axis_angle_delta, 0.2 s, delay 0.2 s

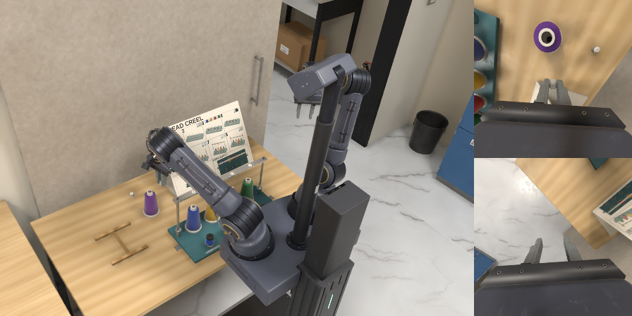R 387 -410 282, 0 0 -100, 64 77 0, 43. L 544 217 103, 0 0 -100, 97 26 0, 15. Base. Camera -703 925 1436, 57 -51 -64, -62 -78 7

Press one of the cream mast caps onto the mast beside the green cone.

right position: 0.0 0.0 0.0
left position: -3.2 -5.4 7.4; rotation: 0.14 0.98 0.14 0.2; gripper: 0.0
base: 0.0 0.0 0.0
